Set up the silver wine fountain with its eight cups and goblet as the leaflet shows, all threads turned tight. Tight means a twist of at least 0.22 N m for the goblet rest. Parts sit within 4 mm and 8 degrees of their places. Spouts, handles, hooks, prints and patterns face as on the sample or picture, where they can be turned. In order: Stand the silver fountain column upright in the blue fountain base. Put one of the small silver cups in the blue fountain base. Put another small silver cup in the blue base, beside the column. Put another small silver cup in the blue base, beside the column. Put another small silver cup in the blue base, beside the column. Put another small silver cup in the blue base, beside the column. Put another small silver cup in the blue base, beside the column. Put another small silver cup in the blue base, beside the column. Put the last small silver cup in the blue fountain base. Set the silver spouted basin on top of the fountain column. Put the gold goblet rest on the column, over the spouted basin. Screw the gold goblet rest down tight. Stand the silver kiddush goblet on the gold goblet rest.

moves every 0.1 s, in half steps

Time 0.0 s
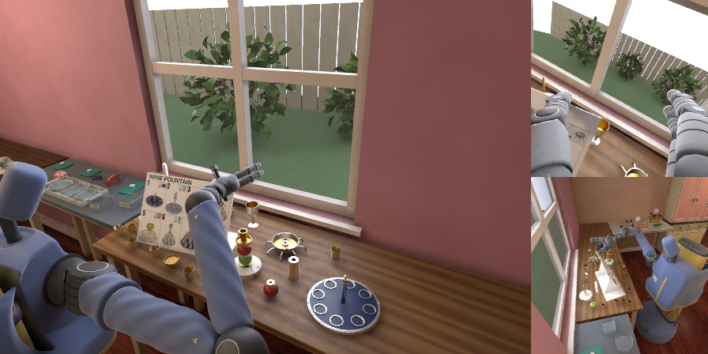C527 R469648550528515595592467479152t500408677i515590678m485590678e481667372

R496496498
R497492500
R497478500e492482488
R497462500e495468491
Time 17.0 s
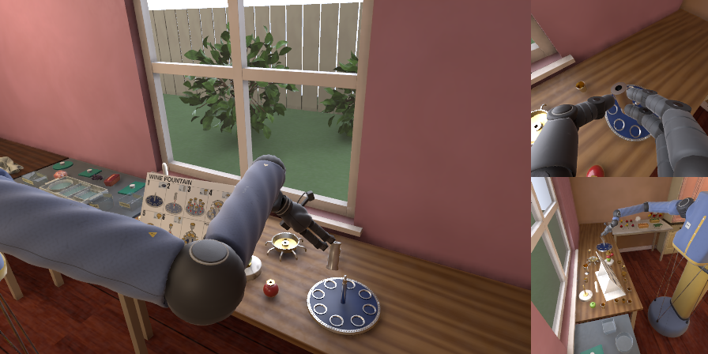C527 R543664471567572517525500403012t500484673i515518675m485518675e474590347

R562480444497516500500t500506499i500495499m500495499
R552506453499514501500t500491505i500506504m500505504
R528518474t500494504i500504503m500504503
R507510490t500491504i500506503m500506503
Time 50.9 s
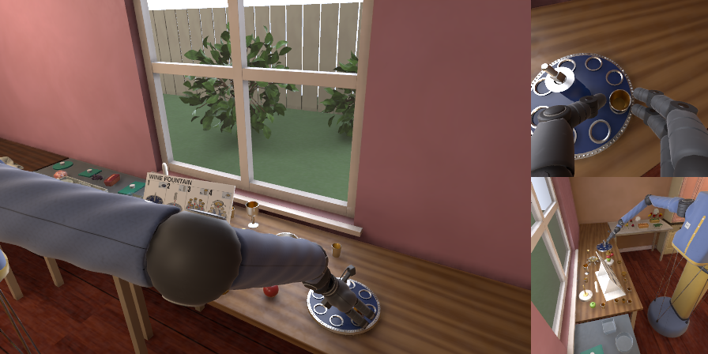C527 R562708441553579529550498413043t500466676i515532678m485532678e474572338

R470436509500500503500
R453436523498500504500
R439440541497498506500e503484500
R435450559497498506500
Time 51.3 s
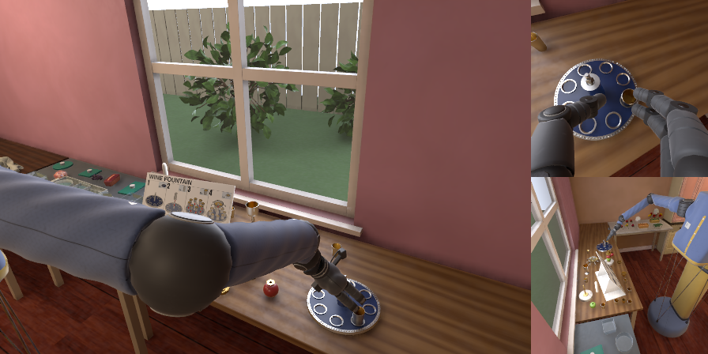C527 R554696445551581528550499413043t500466676i515532678m485532678e472569333

R431458579496498507500
R430466589494498508500
R435472594494496508500
R439478599496496507500
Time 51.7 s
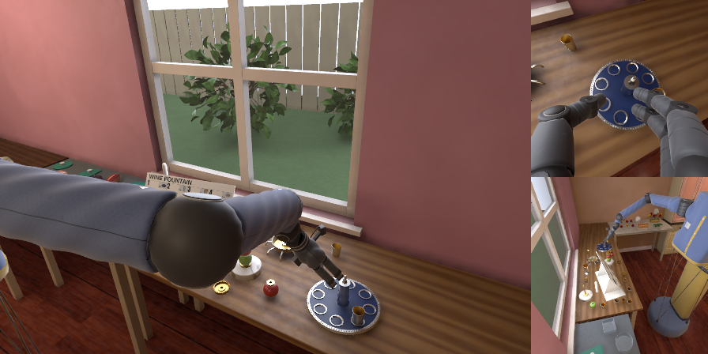C527 R540689462547584527552499415043t500466676i515532678m485532678e476568343

R442482602496494507500e527490593
R445482605494494508500
R446482606494494508500
R445486605494494508500
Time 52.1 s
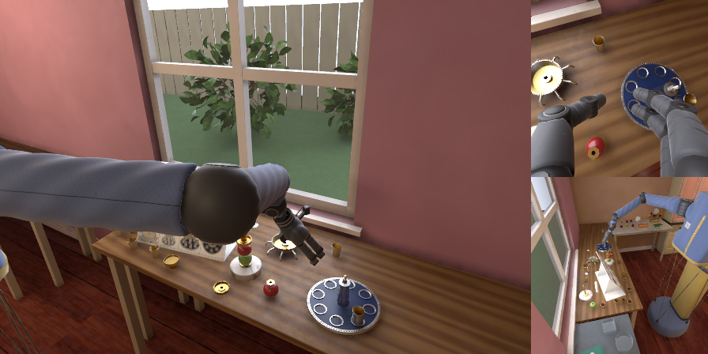C527 R529686484541588526555499417043t500466676i515532678m485532678e481566363

R446488603496494507500
R446488603496496507500e513494609
R446486603494496508500e507492615
R446484603494494508500e503492613
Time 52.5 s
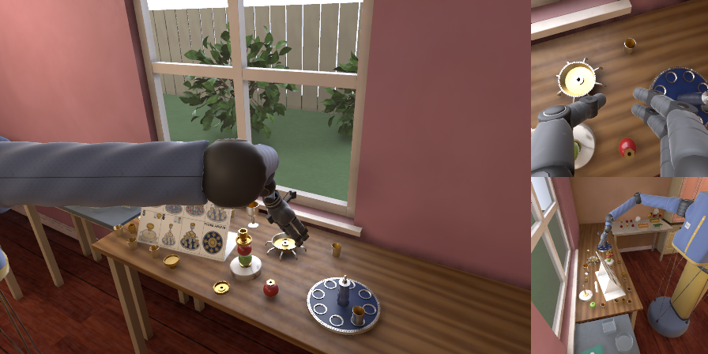C527 R518685505535591524559499419043t500466676i515532678m485532678e483564385

R445484605494494508500e497496613
R446486603494494508500
R448484605494494508500
R448488602494494508500e483498616
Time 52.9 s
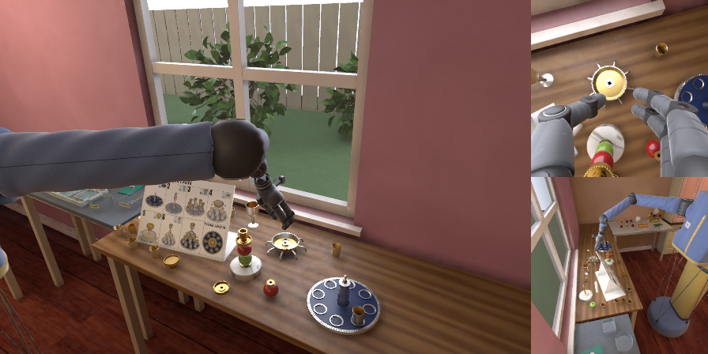C527 R507682527528594521562499422043t500466676i515532678m485532678e481563408

R446484603496494507500
R446484603494494506500
R443484603494494506500
R441488600494494506500
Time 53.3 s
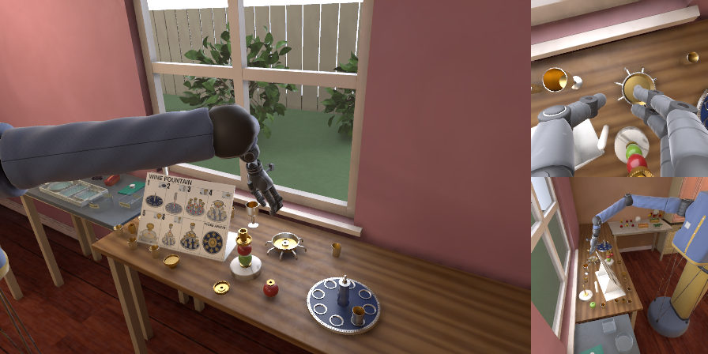C527 R497680549522596518566499425043t500466676i515532678m485532678e476562431

R435494597497494503500
R431496593499494501500
R425502590500492500500
R423506587501492499500e457510585
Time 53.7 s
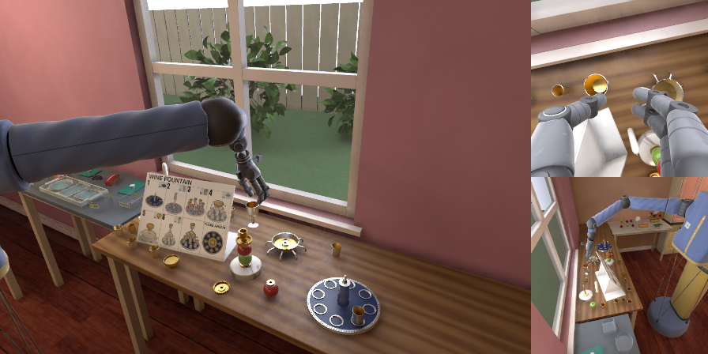C527 R483680569519597517569499428043t500466676i515532678m485532678e468563452

R419514583503492497500
R420516581506492497500
R419526577507494496500
R420538573506494494500
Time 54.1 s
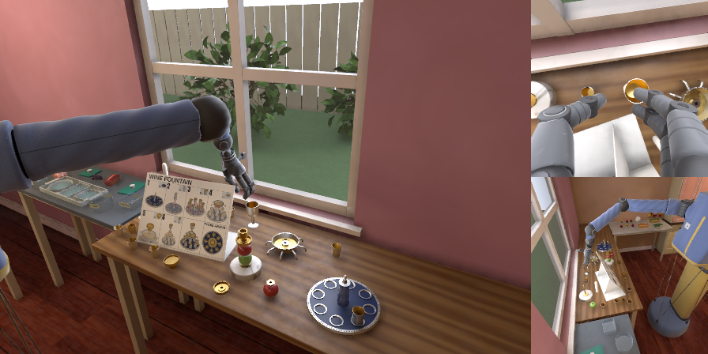C527 R467685587520596521573500431043t500466676i515532678m485532678e459566467

R427552569506494494500
R438564559506494494500
R458564543507494496500
R475558523
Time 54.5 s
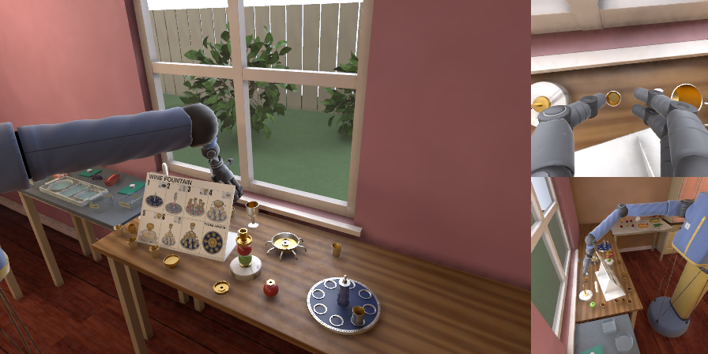C527 R455696599522595524575499434043t500466676i515532678m485532678e449575479

R491540508
R497524500
R499508499
hold
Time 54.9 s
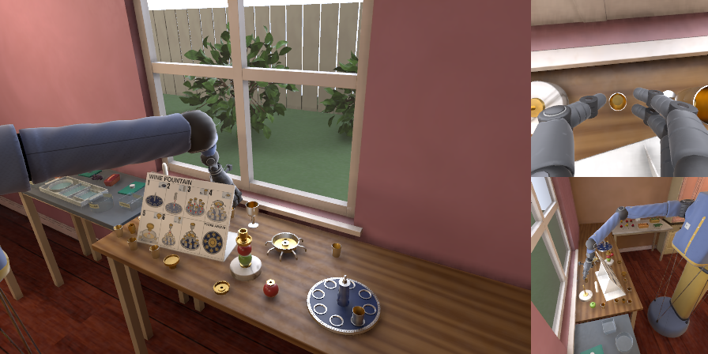C527 R453704601522594526576500435043t500466676i515532678m485532678e447579480

R497498500
hold
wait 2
R493512496500498500500t500498500i500502500m500502500
R490530493
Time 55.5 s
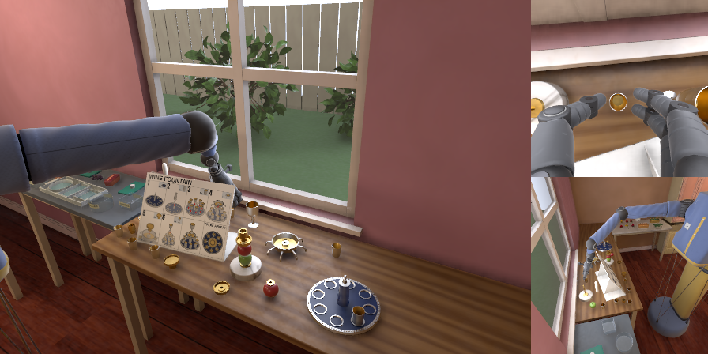C527 R453705601522594526576500435044t500466676i515532678m485533678e447580480

R492544494i500502500
R496544498
R497534500
R496522498
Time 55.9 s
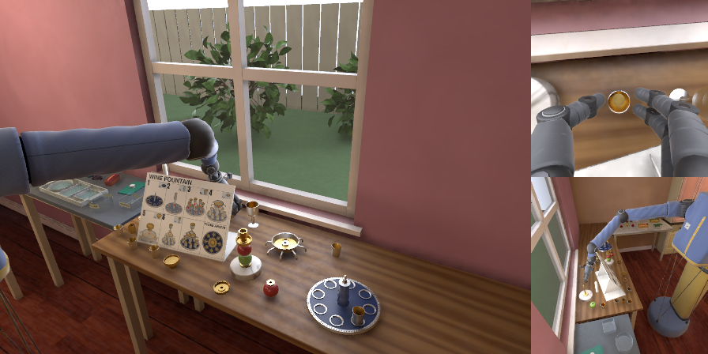C527 R452715600522594526577500436047t500464676i515534678m485534678e446586481

R496508498
R497502497
hold
hold
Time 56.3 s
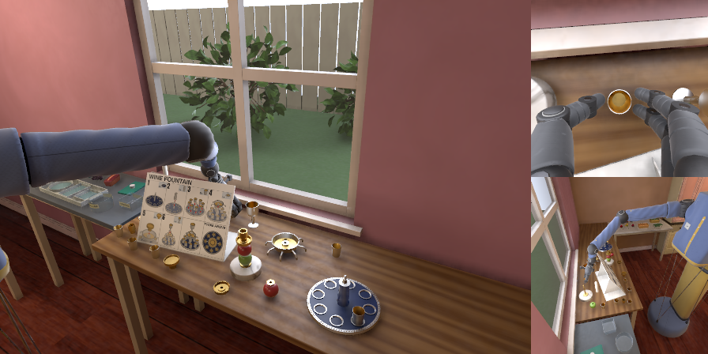C527 R452717600522594526577500436047t500464676i515534678m485534678e445587481

hold
Rt500508500i500491500m500491500
R497496500t500512500i500488500m500488500
Rt500511500i500489500m500489500
Rt500503499i500497499m500497499
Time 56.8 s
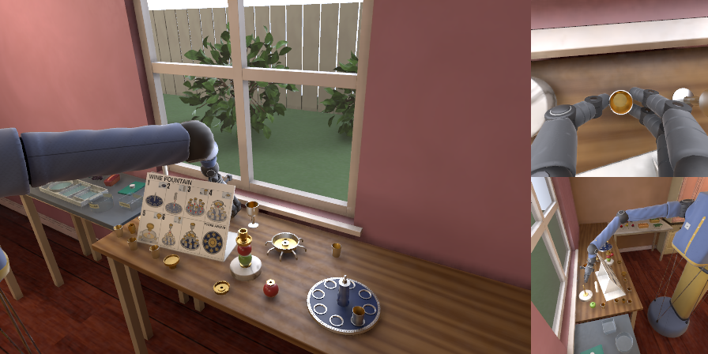C527 R452717600522594526577500436028t500474677i515525679m485525678e445587481

Rt500502499i500498499m500499499
Rt500504499i500496499m500497499
hold
hold
